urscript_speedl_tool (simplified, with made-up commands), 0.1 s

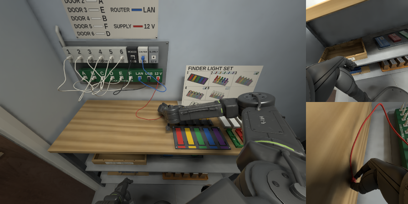R 85 494 486, 42 71 57, -81 0 59, 2, tips 12 28 105, 13 50 106, 5 36 62, -8 34 55, -18 33 50. L -103 665 102, 39 92 -8, 28 -20 -94, 81, tips 13 10 103, 18 -89 104, 3 -90 105, -11 -90 102, -24 -88 86. Base. Head -24 40. Camera 1326, 0 64 76, 100 0 0

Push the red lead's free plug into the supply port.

right: speedl(in_tool([0.000, 0.000, 0.000, 0.00, 0.00, 0.00]), a=5)
right: rq_move(255)
right: set_thumb([0.000, 0.032, -0.009])
right: set_index([0.010, -0.034, -0.009])
right: set_middle([0.000, 0.000, -0.010])
right: set_ring([0.000, 0.000, 0.000])
right: set_little([0.004, -0.001, -0.014])
left: speedl(in_tool([0.000, 0.000, 0.000, 0.00, 0.00, 0.00]), a=5)
left: rq_move(0)
left: set_thumb([0.000, 0.000, 0.000])
left: set_index([0.000, 0.000, 0.000])
left: set_middle([0.000, 0.000, 0.000])
left: set_ring([0.000, 0.000, 0.000])
left: set_little([0.000, 0.000, 0.000])
set_base([0.000, 0.000, 0.00])
set_head([0.00, 0.00])
